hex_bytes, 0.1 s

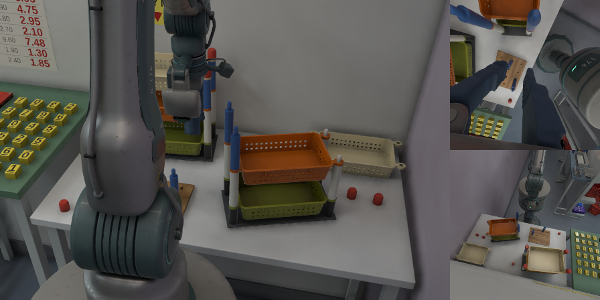R -62 563 855, 1 100 0, -12 1 -99, 33. Base. Camera 849, 1 59 81, 100 -1 0

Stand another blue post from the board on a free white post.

6FA80686B800800800A10800800800
